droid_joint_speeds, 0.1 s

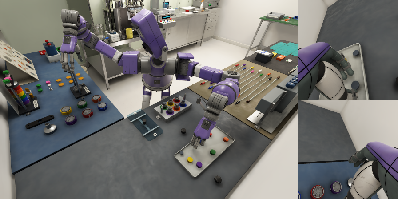R joints 54 118 23 91 -64 90 -169, 402 -418 307, 0 0 -100, 100 0 0, 96, tips 15 -12 123, 21 106 124, 4 106 125, -13 107 122. L joints 137 53 -92 89 92 -60 6, 633 209 39, 0 0 -100, -85 52 0, 28, tips 15 -26 124, 24 -69 125, 6 -69 125, -10 -40 66. Torso joints 253. Base. Camera 1085 0 672, -77 -5 -64, -7 100 1

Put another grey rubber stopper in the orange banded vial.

[0.01, 0.00, 0.00, 0.00, 0.00, 0.00, 0.00, 0.00, 0.000, 0.000, 0.000, 0.000, 0.000, 0.000, 0.000, 0.000, 0.000, 0.000, 0.000, 0.000, -0.10, 0.02, -0.02, 0.06, -0.09, 0.10, 0.04, 0.79, 0.000, 0.000, 0.000, 0.000, 0.000, 0.000, -0.004, 0.011, 0.000, 0.000, 0.000, 0.000, 0.000, 0.000, 0.000, 0.00]
